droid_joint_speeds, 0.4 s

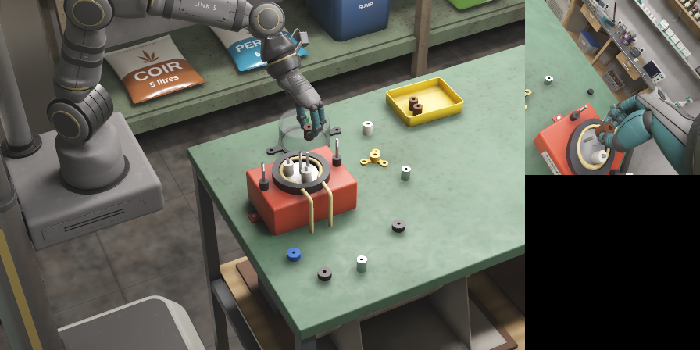R joints 48 9 23 99 -40 55 72, 429 -273 167, 0 0 -100, 19 -98 1, 14, tips 13 26 104, 20 52 105, 5 52 106. Torso joints 498. Base. Camera -146 -1448 1173, 29 70 -65, 91 -41 -5

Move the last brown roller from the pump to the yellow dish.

[-0.23, 0.26, 0.10, -0.19, -0.20, -0.23, -0.15, 1.00, 0.000, 0.000, 0.000, 0.000, 0.000, 0.000, 0.000, 0.000, 0.000, 0.000, 0.000, 0.000, 0.000]
